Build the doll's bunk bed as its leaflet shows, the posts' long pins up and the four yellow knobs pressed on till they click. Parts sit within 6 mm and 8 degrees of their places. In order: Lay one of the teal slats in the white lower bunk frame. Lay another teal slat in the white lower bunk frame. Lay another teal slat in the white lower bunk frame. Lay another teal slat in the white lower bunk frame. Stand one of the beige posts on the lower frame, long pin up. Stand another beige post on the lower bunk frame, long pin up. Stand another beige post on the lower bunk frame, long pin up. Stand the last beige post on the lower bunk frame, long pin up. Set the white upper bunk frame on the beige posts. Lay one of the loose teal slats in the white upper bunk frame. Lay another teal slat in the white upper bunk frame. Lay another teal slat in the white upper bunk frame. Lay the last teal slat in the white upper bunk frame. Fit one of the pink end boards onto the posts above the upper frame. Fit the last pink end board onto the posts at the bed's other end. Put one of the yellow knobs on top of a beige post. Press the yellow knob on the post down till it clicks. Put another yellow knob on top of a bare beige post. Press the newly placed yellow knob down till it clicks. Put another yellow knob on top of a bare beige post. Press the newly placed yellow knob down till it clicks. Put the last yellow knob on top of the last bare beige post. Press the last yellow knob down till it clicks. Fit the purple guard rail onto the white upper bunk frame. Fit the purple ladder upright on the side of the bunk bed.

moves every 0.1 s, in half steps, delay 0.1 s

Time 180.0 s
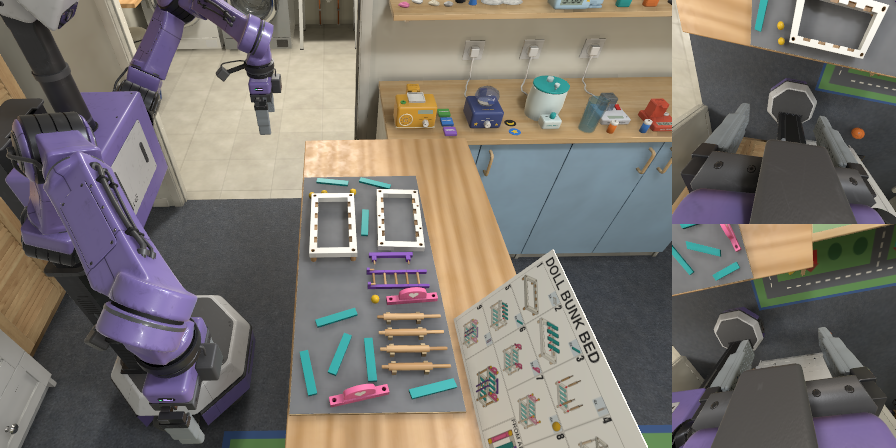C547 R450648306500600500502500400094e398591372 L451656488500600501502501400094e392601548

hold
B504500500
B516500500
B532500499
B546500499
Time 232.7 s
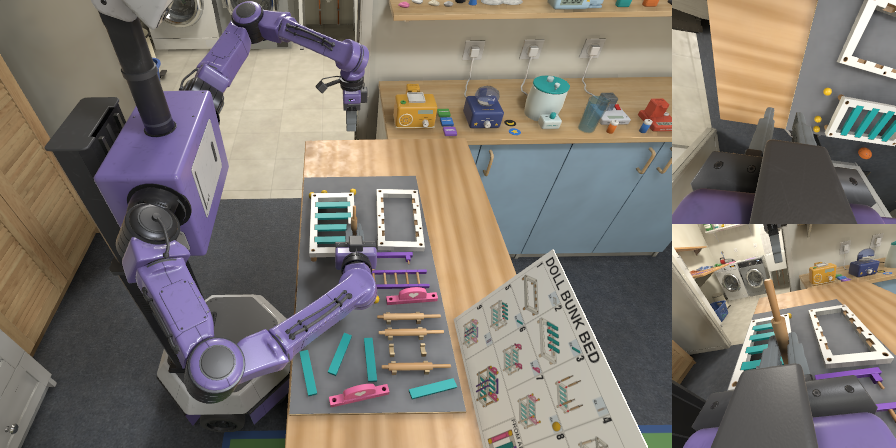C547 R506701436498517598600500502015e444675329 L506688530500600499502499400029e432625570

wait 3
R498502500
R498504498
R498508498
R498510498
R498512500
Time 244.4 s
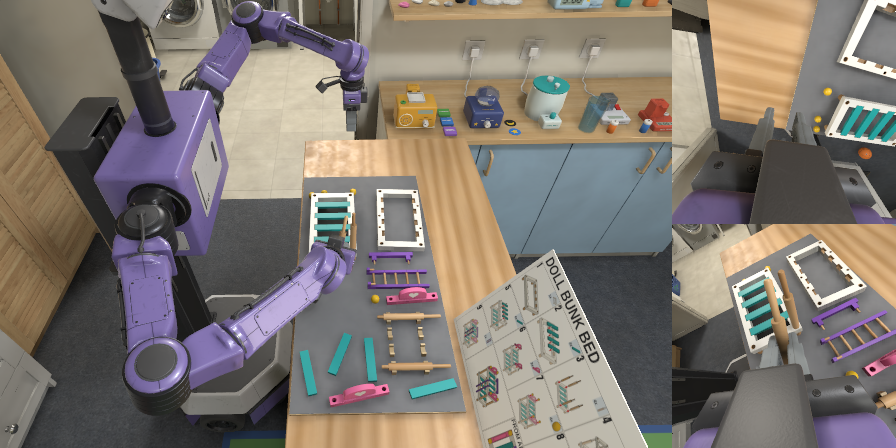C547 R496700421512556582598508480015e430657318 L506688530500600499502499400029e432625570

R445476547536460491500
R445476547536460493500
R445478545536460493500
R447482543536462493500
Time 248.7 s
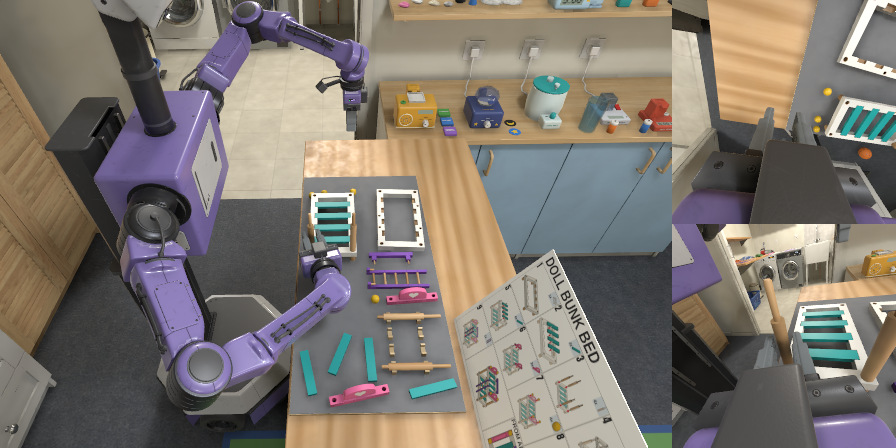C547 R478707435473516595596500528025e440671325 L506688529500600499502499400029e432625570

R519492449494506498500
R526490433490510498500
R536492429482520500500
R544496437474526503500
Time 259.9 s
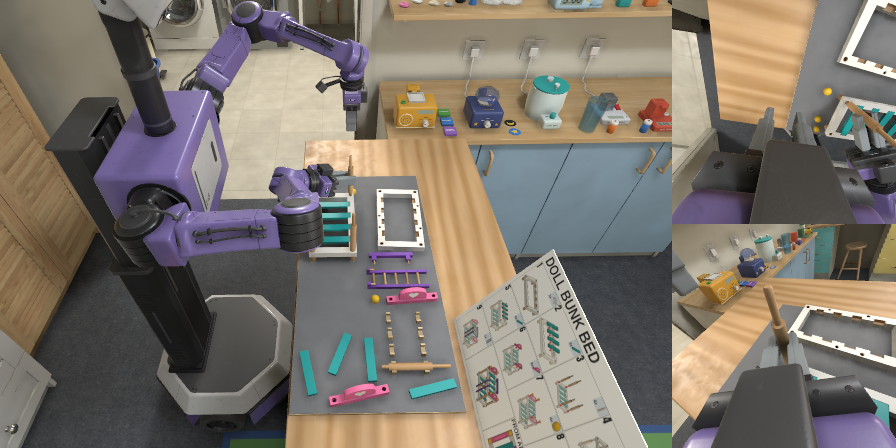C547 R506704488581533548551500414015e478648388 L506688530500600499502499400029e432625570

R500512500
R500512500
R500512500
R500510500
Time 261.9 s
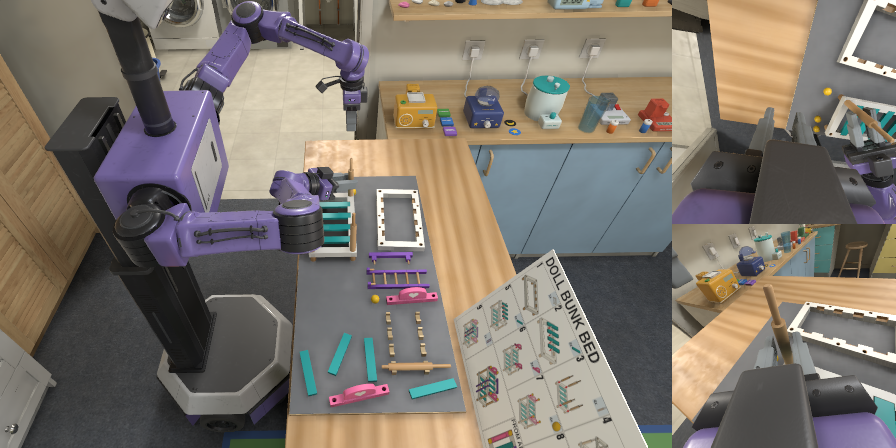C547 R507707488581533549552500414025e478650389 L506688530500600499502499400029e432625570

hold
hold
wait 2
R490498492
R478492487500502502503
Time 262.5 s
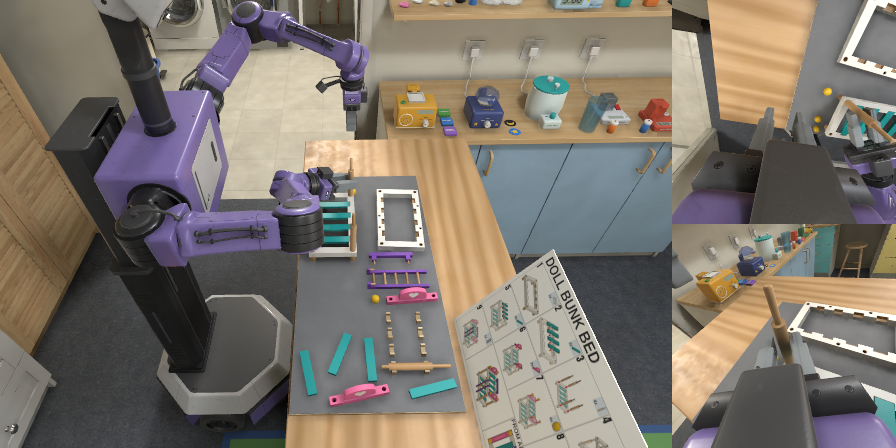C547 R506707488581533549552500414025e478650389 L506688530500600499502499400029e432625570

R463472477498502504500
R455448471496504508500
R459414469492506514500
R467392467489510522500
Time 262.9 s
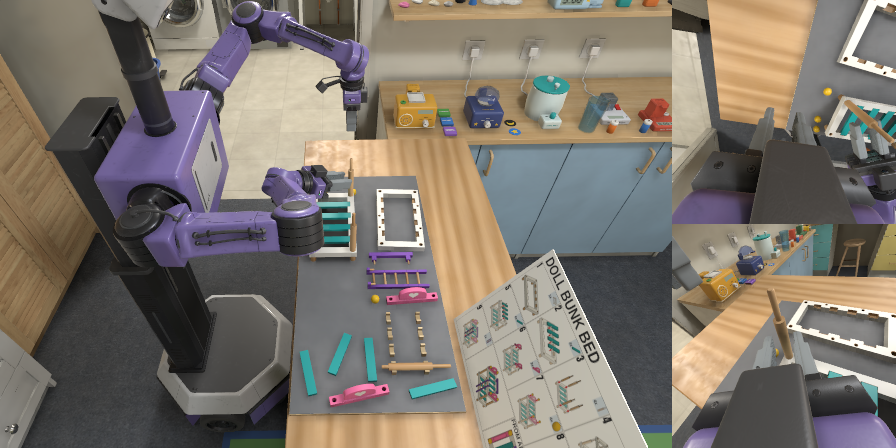C547 R500700484580537547550501413028e478646385 L506688529500600499502499400029e432625570

R483382450485512528500
R498390428483514532500e474416425
R515416402483514534500e469438399
R533444379485514534500e463462381
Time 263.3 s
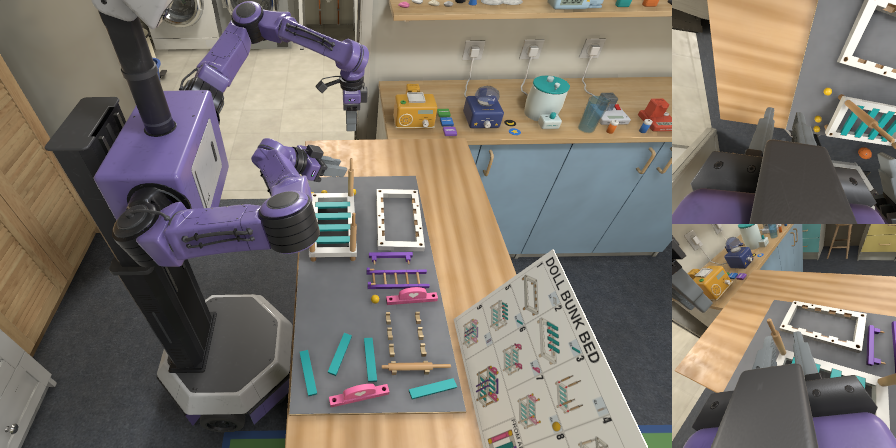C547 R499684475576553538544501410028e475633374 L506688530500600499502499400029e432625570

R546472367487512532500e457482373
R554490361487512530500e453498375
R558500360489512530500e449508381
R558504358489512530500e445514391
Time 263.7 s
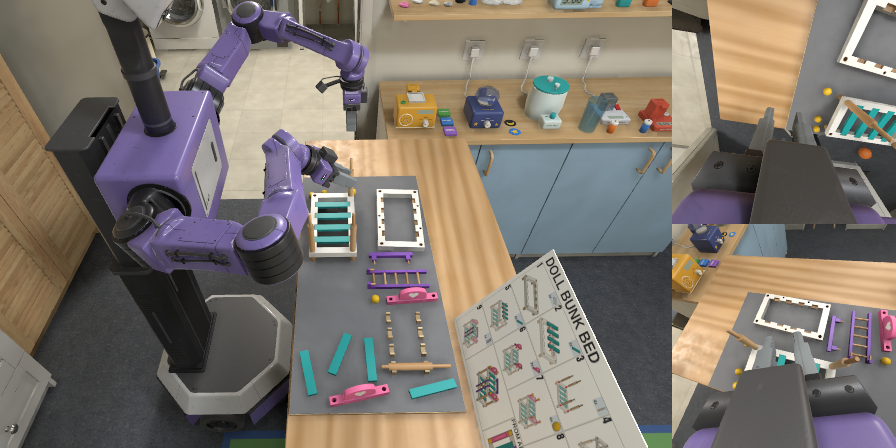C547 R507680454568567529538501408028e468632355 L506688529500600499502499400029e432625570

R558506358489512530500e443514403
R558506356489512528500e444516415
R558506358489512528500e448516429
R558504358489512528500e452514441
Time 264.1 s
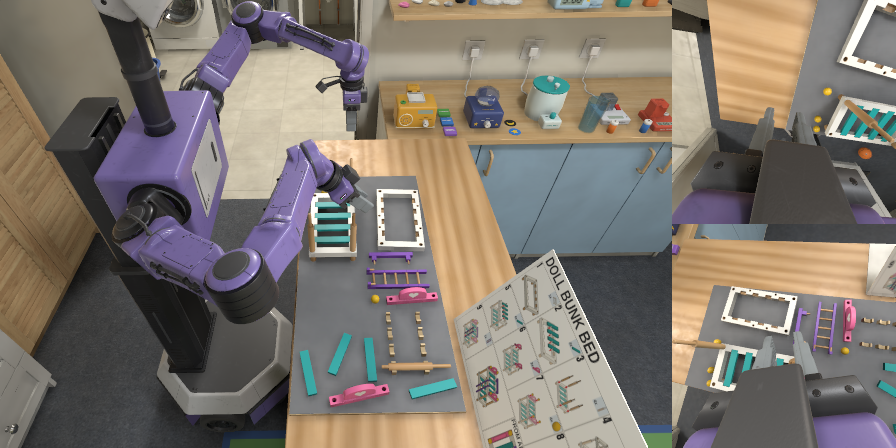C547 R516681432558579521532501405028e459635340 L506688529500600499502499400029e432625570

R558504358489512530500e459516451
R558504358491512530500e465514461
R556504360493512530500e471514469
R556504360493512530500e479510479
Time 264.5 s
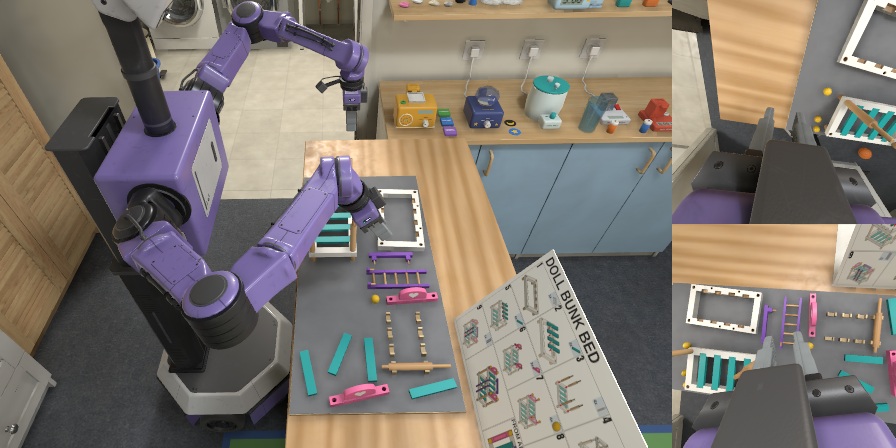C547 R525682410546588513526501403028e453637333 L506688529500600499502499400029e432625570

R556504360493512530500e488506488
R556502360493512530500e496504496
R556502360493512530500e504500504
R554502362495512530500e514500512
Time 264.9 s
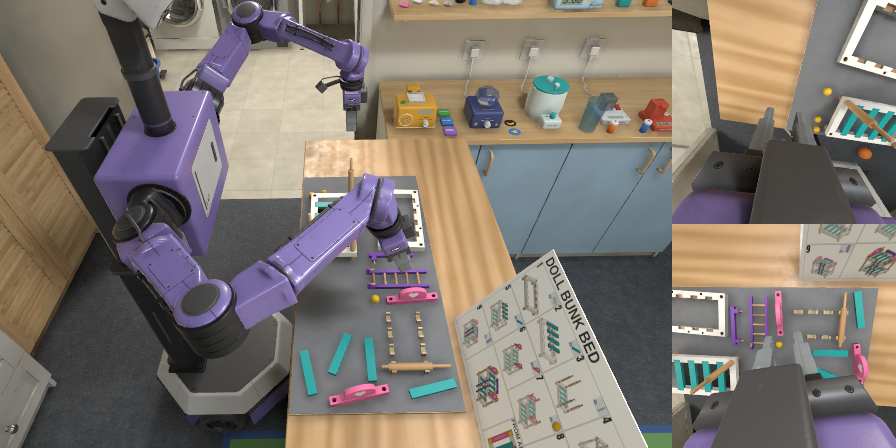C547 R534682388531595508520501402028e451638332 L506688529500600499502499400029e432625570

R552506363493512530500e525500521
R550514363493512532500e533502531
R543536373493512534500e543508541
R531564385493514536500e549516547
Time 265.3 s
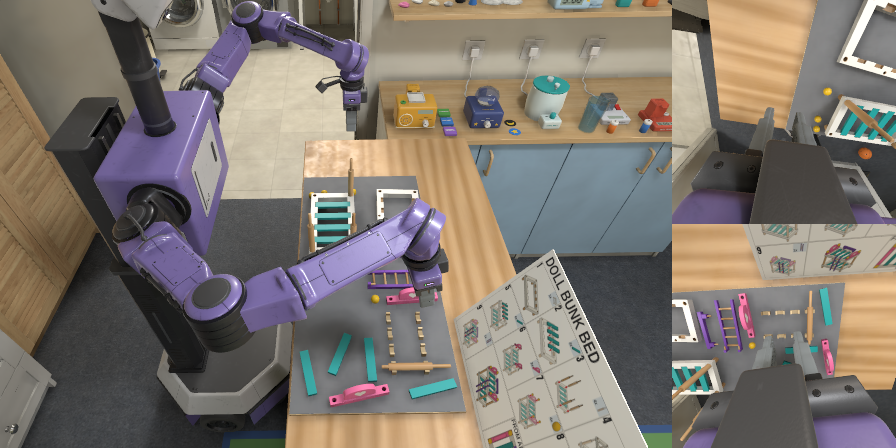C547 R542684366514599503513501401028e456638336 L506688529500600499502499400029e432625570

R512598416493514538500e547532547
R493622446495514536500e541544539
R479632473495512532500e533550531
R474628489497512528500e525552525
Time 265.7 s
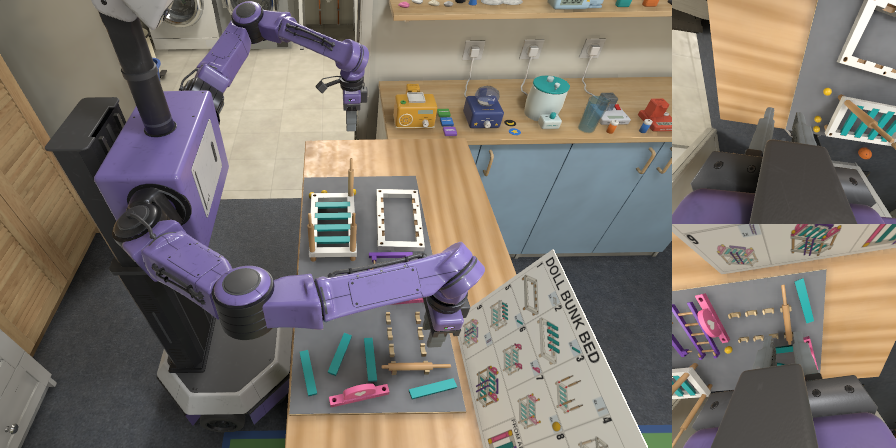C547 R543701355494600501506501400028e463644342 L506688529500600499502499400029e432625570

R476610497497510522500
R478592501498508516500
R484568500498504510500
R490546500
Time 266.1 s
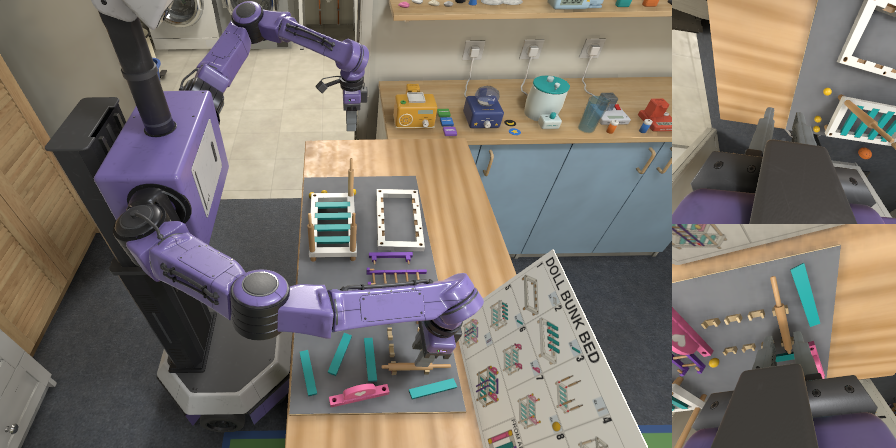C547 R539717355483599500501500400028e466650345 L506688529500600499502499400029e432625570

R496524500
hold
hold
hold
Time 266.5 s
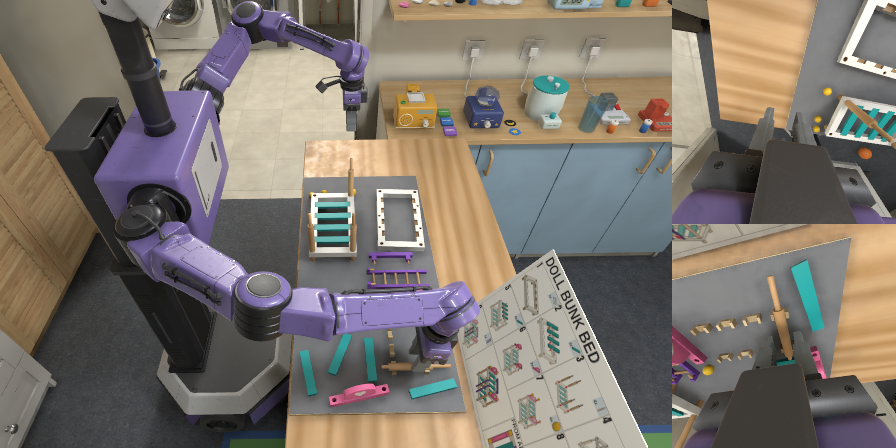C547 R539720355483598500501500400028e466652346 L506688529500600499502499400029e432625570

hold
R500508500
R498516500
R498526500
R496532500500498500500
R496536500
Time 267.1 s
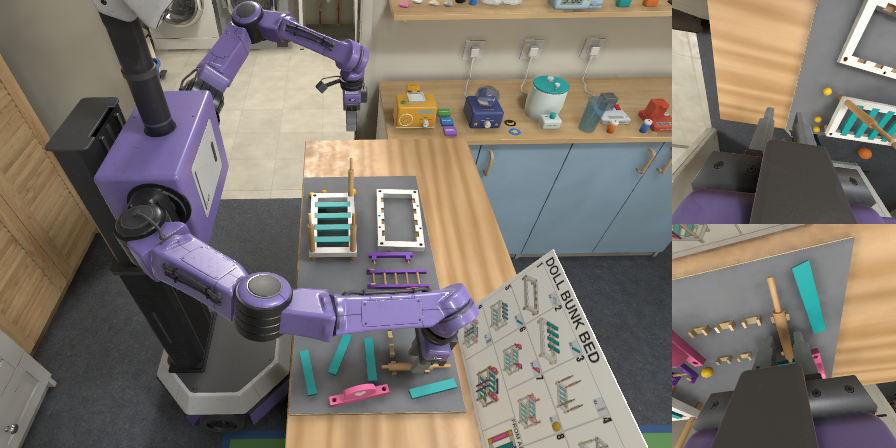C547 R538722355483598500501500400028e466653346 L506688529500600499502499400029e432625570

R494534500
R494528500
R496520500
R498512500
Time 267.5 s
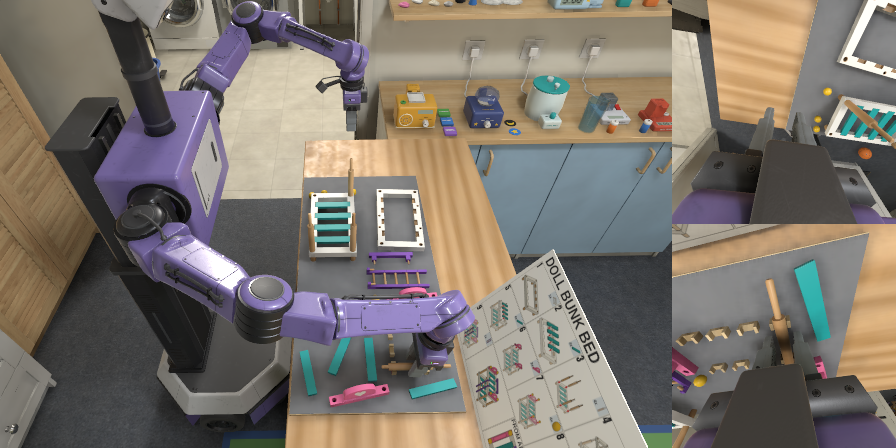C547 R538728355482598500502500400028e466655346 L506688529500600499502499400029e432625570

hold
hold
R500500500500500500472
hold
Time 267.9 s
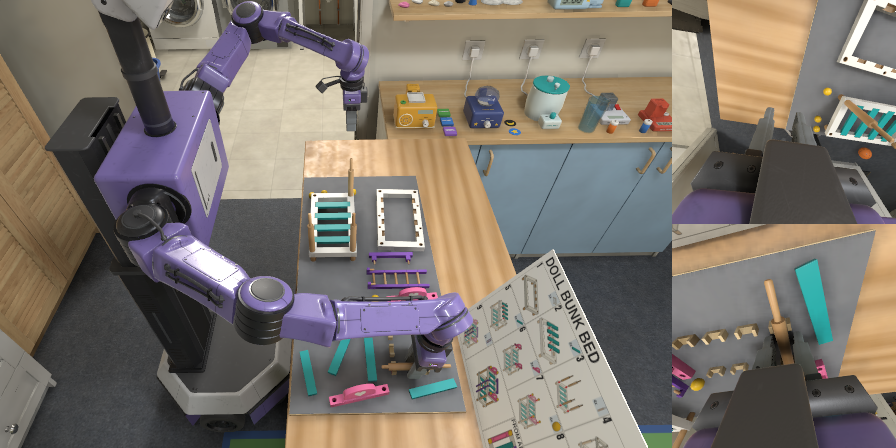C547 R537729355483598500502500400028e466655346 L506688529500600499502499400029e432625570

hold
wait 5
R500488500
R500474500
R500454500e494484490
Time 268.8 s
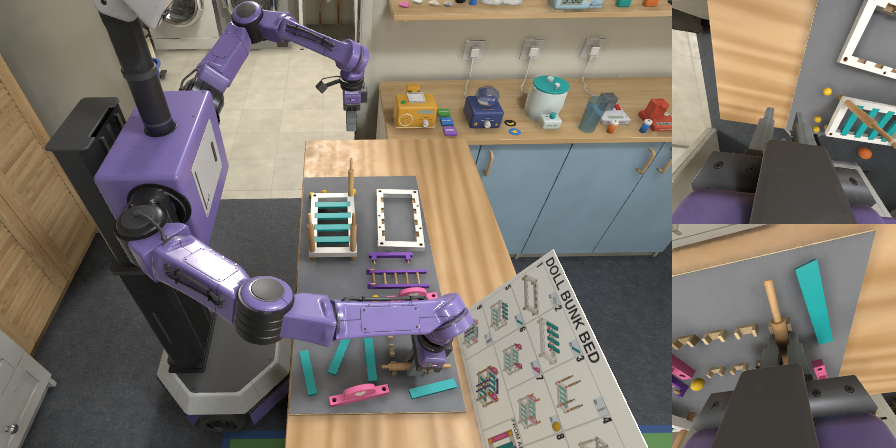C547 R537728355483598500502500400015e466654346 L506688529500600499502499400029e432625570

R498440500e492480488
R500428500500500498500
R500422500500498496500
R504404500502494488500
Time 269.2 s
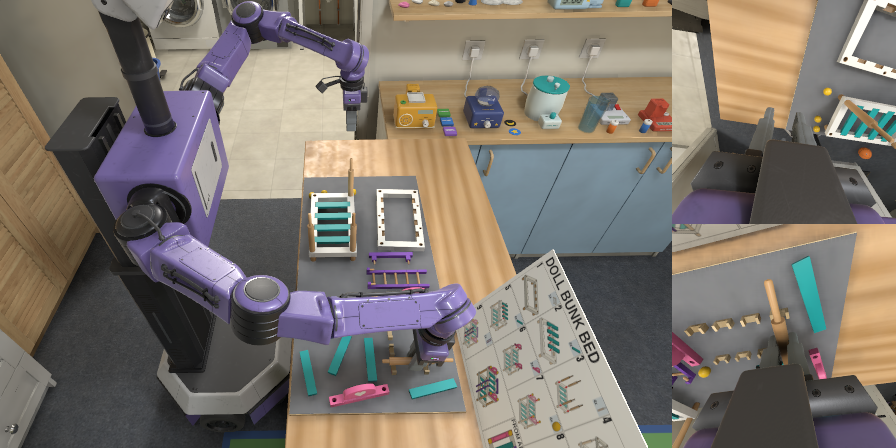C547 R537719355483599500502500400015e464650344 L506688529500600499502499400029e432625570

R504388500501490480500
R504370502503486474500e455452455
R502360508503484468500e451456453
R495362526505482464500
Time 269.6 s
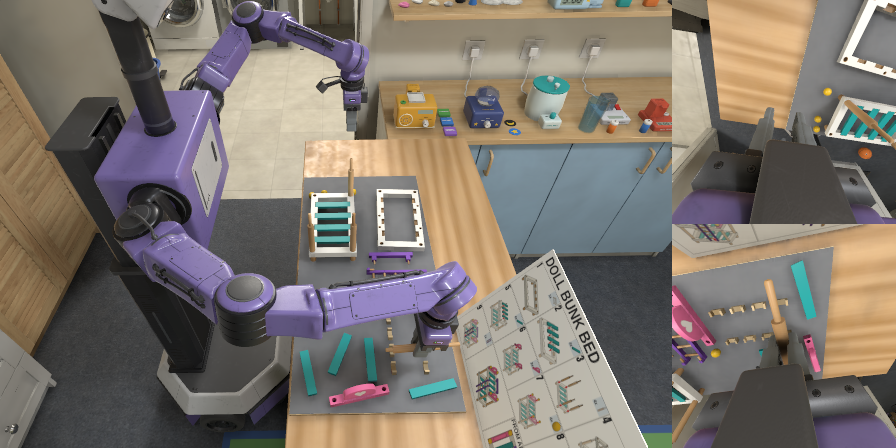C547 R538702355494600500508500400015e458643337 L506688529500600499502499400029e432625570

R485372550507480460500
R470402583509480460500
R457432607509480462500
R447462625509482464500e455504465
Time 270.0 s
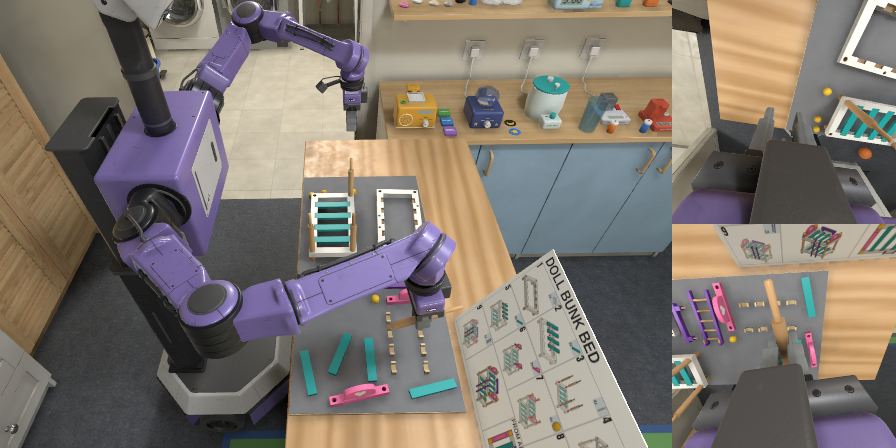C547 R536683363516599504518501402015e449638330 L506688529500600499502499400029e432625570

R444482634511482466500e465510473
R442492638511482468500e473512479
R440498640513482470500e482506486
R438498640511482470500e492508492
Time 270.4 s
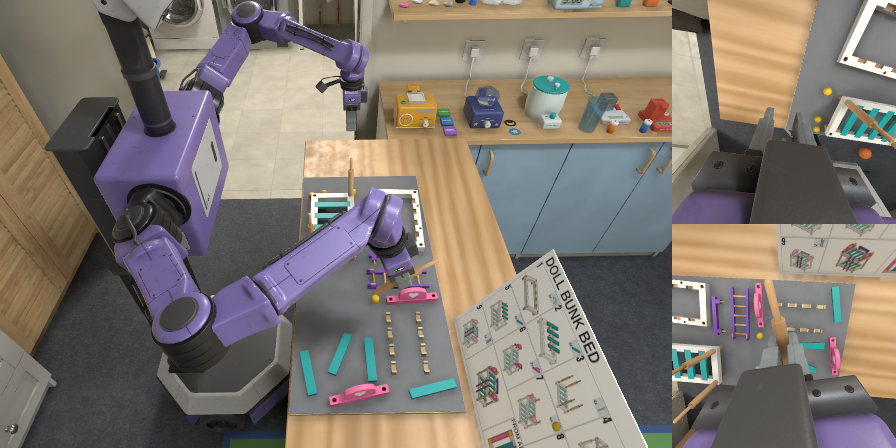C547 R527679384533594510527501404015e444639326 L506688529500600499502499400029e432625570

R438498642511484470500
R438498642511484468500
R438498642511482468500
R438496640513482468500
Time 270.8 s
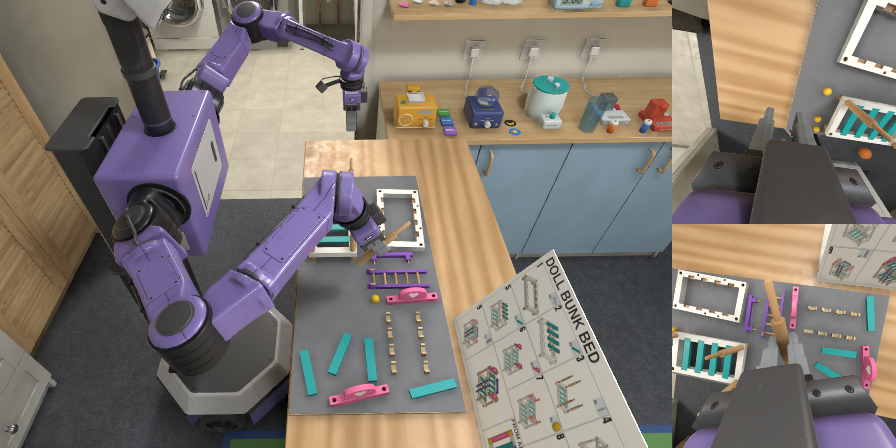C547 R518679406548586519536500407015e445639327 L506688529500600499502499400029e432625570

R438494640515482470500e539492533
R436494640515482472500e547494537
R436496640517482472500e555494549
R436496642519482471500e562492558
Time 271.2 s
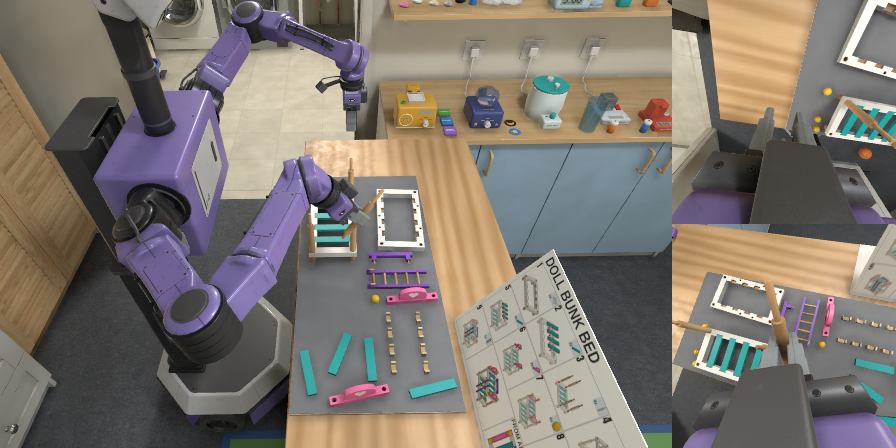C547 R508678427559575529544500410015e452637332 L506688529500600499502499400029e432625570

R436494642519484471500e570494572
R434492642519482471500
R434492642519482471500
R434492640521482471500
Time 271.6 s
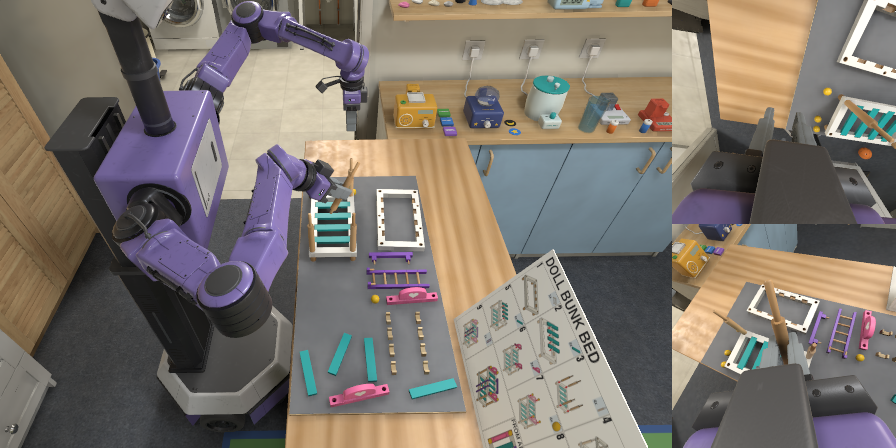C547 R498677449566562541552501415015e463636345 L506688529500600500502500400029e432625570

R434494640521482471500e567508622
R434500640521482471500e564522632
R436510638521482469500e558538637
R443536624525482467500
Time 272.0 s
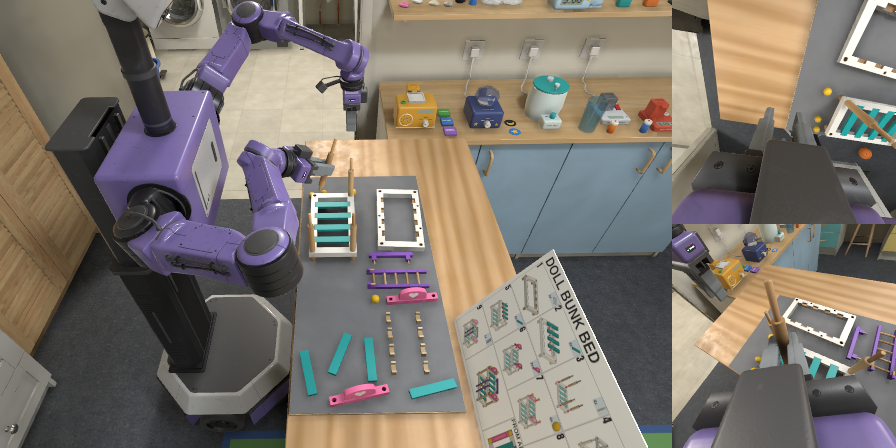C547 R488676471570547554560501420015e473638364 L506688529500600500502500400029e432625570

R451564605527480465500
R466590575527480467500
R475604545523482473500e511582552 Le500500500
R487602520518486482500e505528550
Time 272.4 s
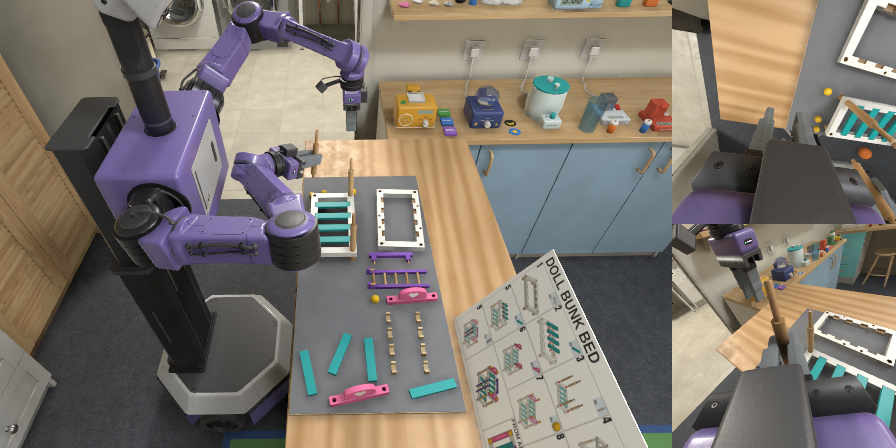C547 R481686487571526566568501427015e478650379 L506688530500600499502499400029e432625570

R492590506510492488500e502482562
R498568502e500460562
R502548500e499466546
Re499482526
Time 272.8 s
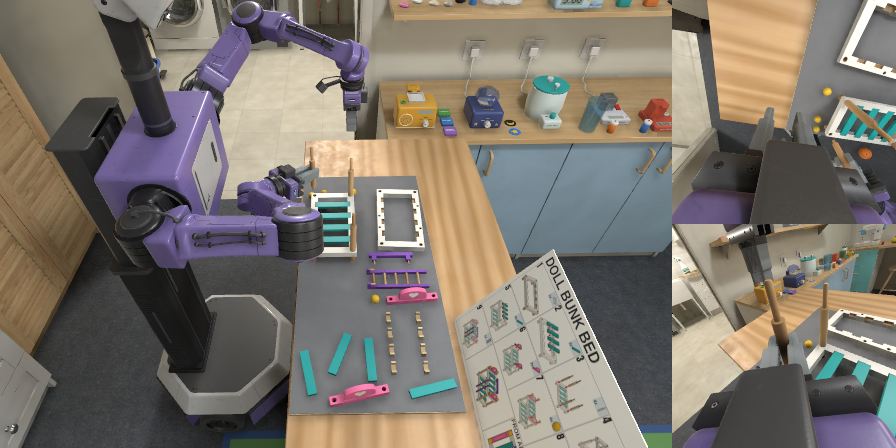C547 R479699489569517571572500430015e478648388 L506688529500600499502499400029e432625570

hold
hold
hold
hold
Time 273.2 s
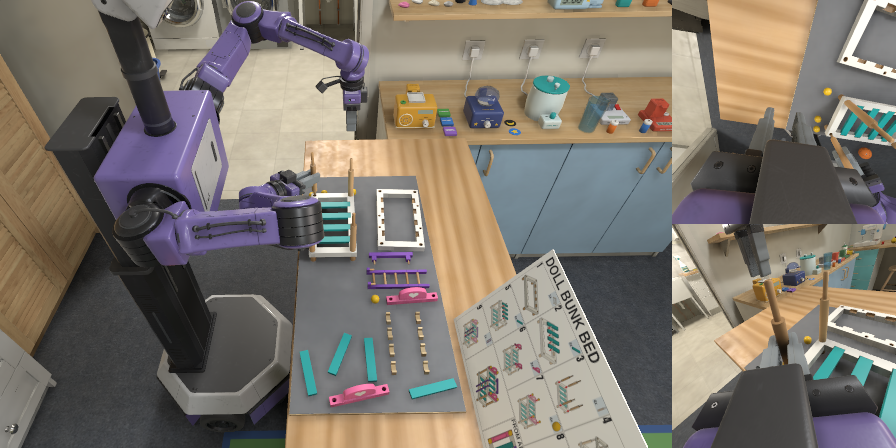C547 R480701489569517570572500430015e478647389 L506688529500600499502499400029e432625570

hold
hold
hold
R498502498e500496502
R498504498502498498500e498488510
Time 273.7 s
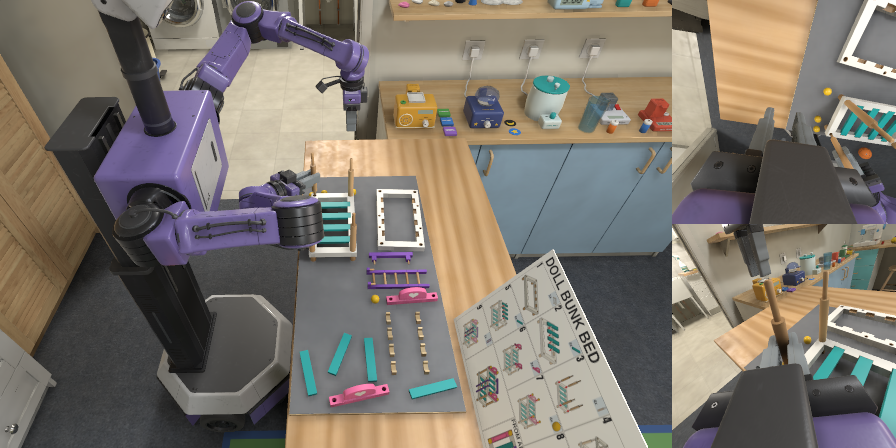C547 R480701489569517570571500430015e478647389 L506688529500600499502499400029e432625570

R498508498e497480520
R500510498e497484520
R500512500e498490516
R500512500e498496514
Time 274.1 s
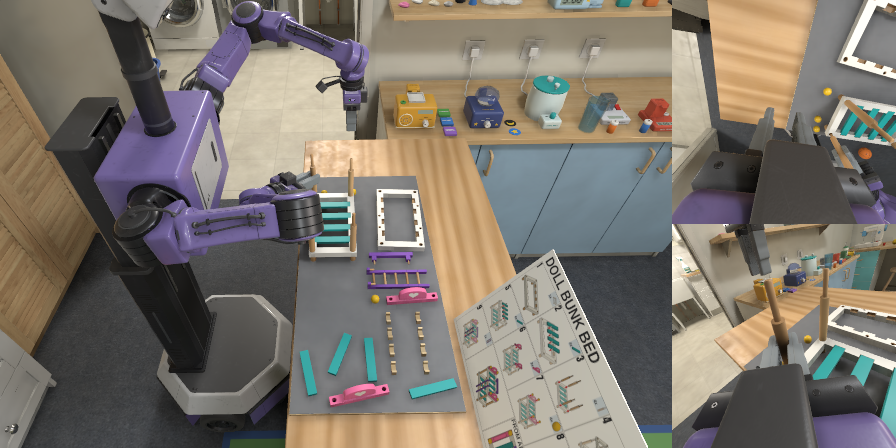C547 R480703489568516571572500431015e477644392 L506688530500600499502499400029e432625570

R500512500e498498512
R500512500e498500512
R498512500e498496514
R498512500e498496514
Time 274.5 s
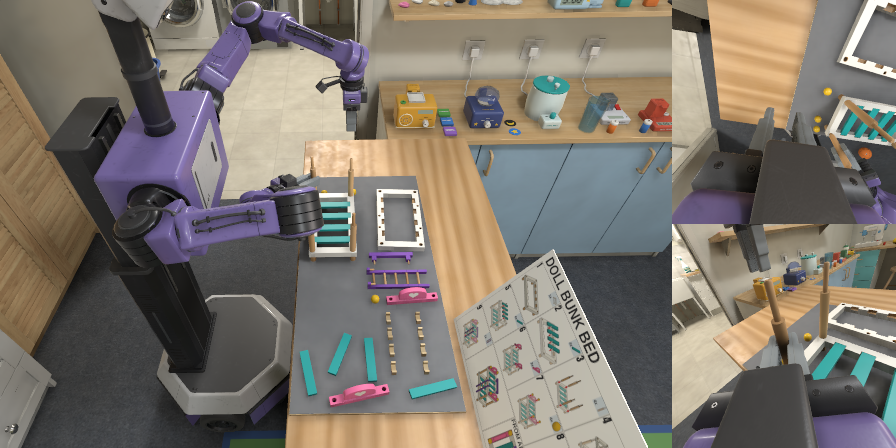C547 R480705489568516571572500431015e477644394 L506688530500600499502499400029e432625570

R500512498e498498512
R500514498e498500512
hold
hold
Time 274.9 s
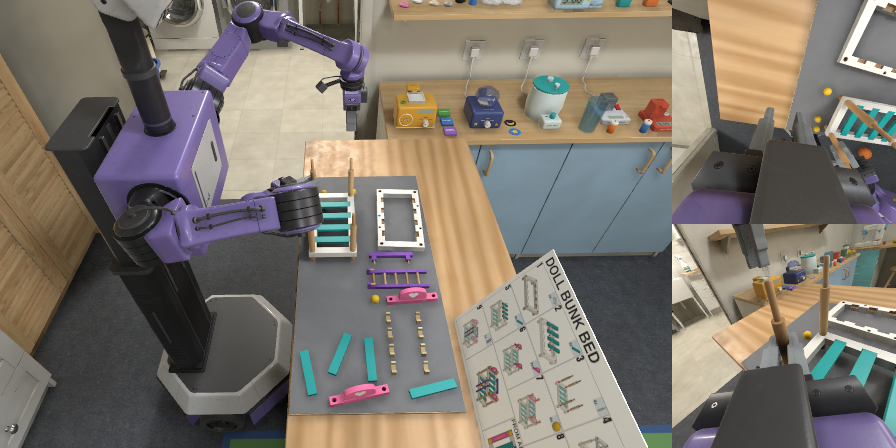C547 R480707489568516571572500431015e477644396 L506688529500600499502499400029e432625570

R500506500
hold
hold
R500500500500500500500
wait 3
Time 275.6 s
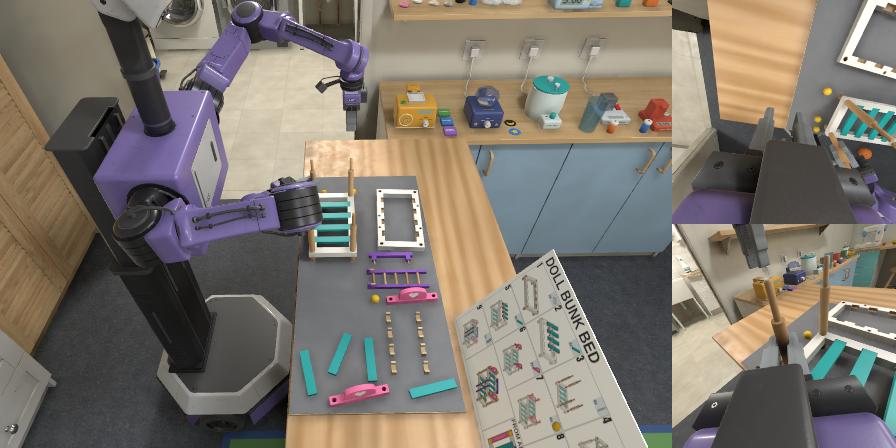C547 R480707489569515571572500431015e477644396 L506688529500600499502499400029e432625570

hold
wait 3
R500500500500500500510
hold
hold
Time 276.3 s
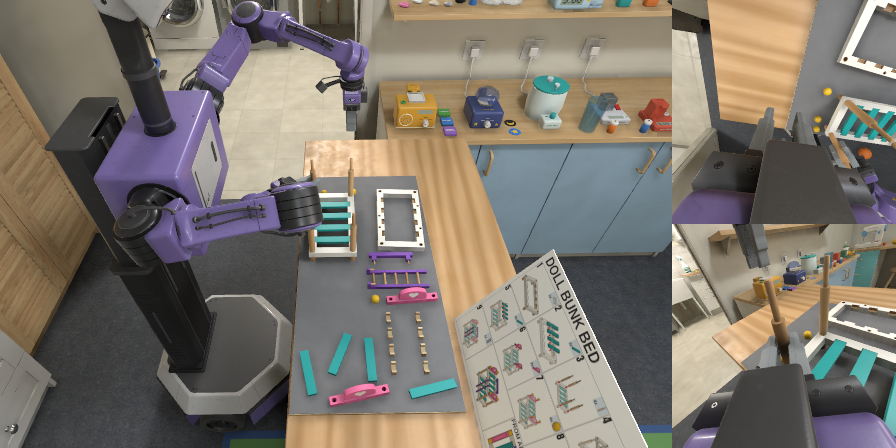C547 R480707489569516571572500431025e477644396 L506688530500600499502499400029e432625570

hold
hold
hold
hold
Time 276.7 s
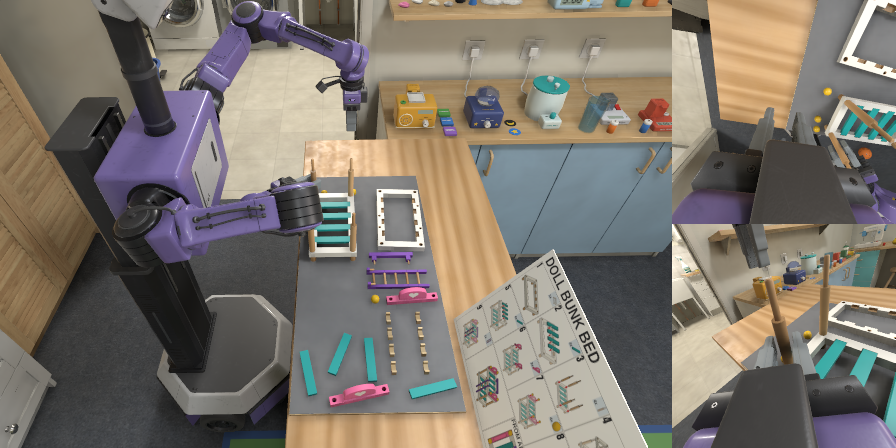C547 R480707489569515571572500431025e477644396 L506688530500600499502499400029e432625570

hold
hold
R500488500500500502500 L502500492500506500503
R500474500 L506500482500512500500
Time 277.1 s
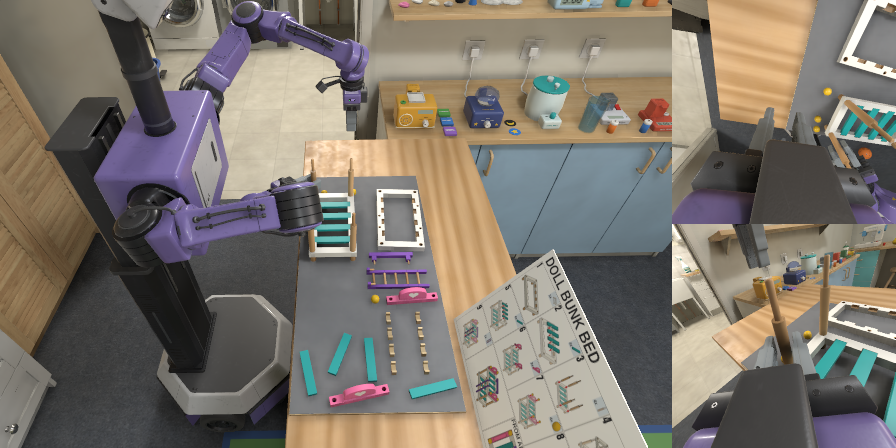C547 R480707489569516571572500431025e477644396 L506688530500600499502499400030e432625570

R500446500 L513500464500522500500
R500420500 L519500447500532500500
R500400500 L524500431500542500500
R500390500e481416464 L528500423500548500500
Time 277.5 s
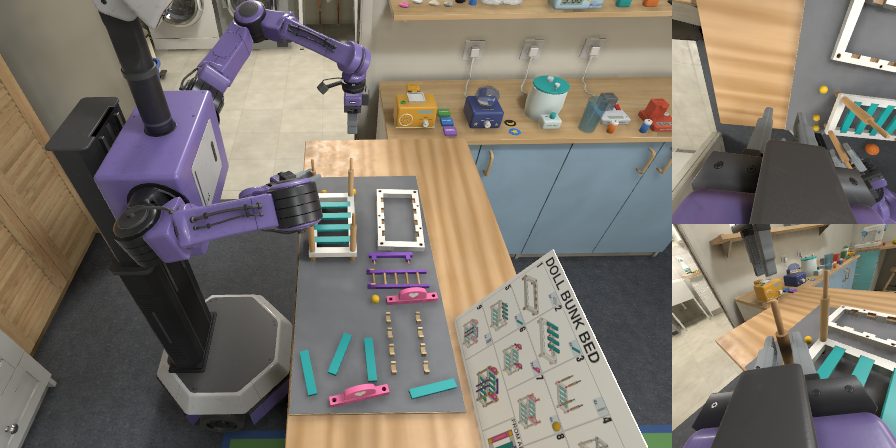C547 R480698489568516571572500431025e476636392 L508688524500600499490499401032e437623566

R502386498498502502500 L530500417500550500500
R502386494494504506500 L530500415500552500500e557494454
R507392476486512514500 L530500415500552500500e557498452
R515400454479518523500 L530500415500552498500e555502453
